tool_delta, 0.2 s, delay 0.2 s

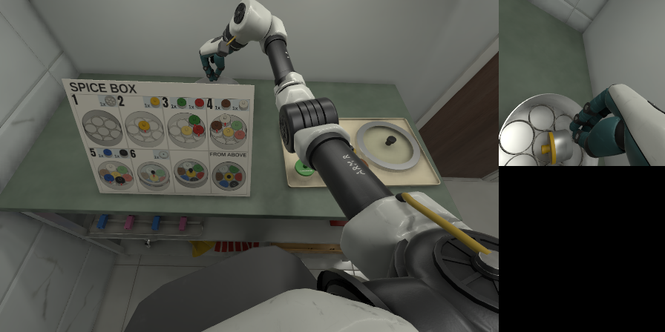R -99 457 621, -6 100 4, -89 -7 44, 0, tips 15 43 123, 24 51 125, 5 49 125, -10 43 56, -22 42 51. Base. Camera 591, 2 85 53, 100 -3 0

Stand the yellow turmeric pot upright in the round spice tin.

R500500500500500500565t501449501i493556498m501495451r500499506l501497505 B500500500
